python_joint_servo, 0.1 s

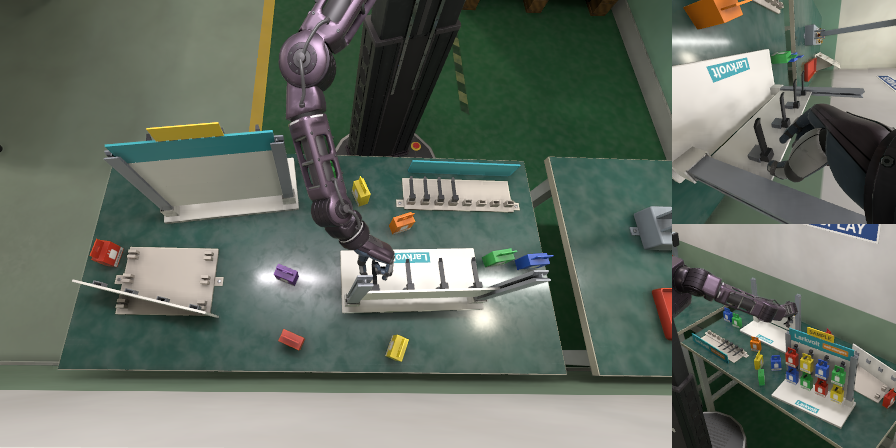R joints 34 52 -55 58 -50 31 41, 551 -350 174, 65 -16 -74, 20 98 -4, 17, tips 12 18 104, 13 58 105, 5 36 62, -9 34 55, -18 33 49. Torso joints 823. Base. Camera 659 -509 920, -32 14 -94, 30 95 4
arm.servo_j([0.589, 0.909, -0.968, 1.011, -0.865, 0.541, 0.722])
arm.gripper.move(0.017)
arm.move_thumb(0.012, 0.018, 0.104)
arm.move_index(0.013, 0.058, 0.105)
arm.move_middle(0.005, 0.036, 0.062)
arm.move_ring(-0.009, 0.034, 0.055)
arm.move_little(-0.018, 0.033, 0.049)
torso.move(0.823)
base.move(0.000, 0.000, 0.000)

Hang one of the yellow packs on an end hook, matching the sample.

arm.servo_j([0.579, 0.943, -0.977, 1.071, -0.870, 0.524, 0.749])
arm.gripper.move(0.014)
arm.move_thumb(0.012, 0.020, 0.104)
arm.move_index(0.012, 0.058, 0.105)
arm.move_middle(0.005, 0.037, 0.061)
arm.move_little(-0.018, 0.033, 0.050)
